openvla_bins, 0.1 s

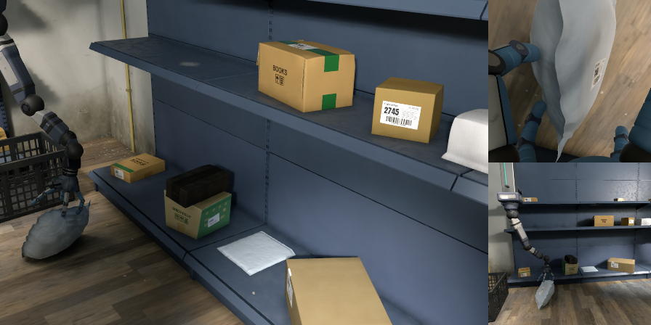R -743 193 2148, -24 96 17, -36 -25 90, 150, tips 0 -54 146, 114 0 129, 0 113 130, -59 0 147. Base. Camera 1217, 1 -93 -38

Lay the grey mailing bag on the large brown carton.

129 128 127 128 128 128 254 128 128 128 128 128 128 128 128 128 128 128 128 128 130 128
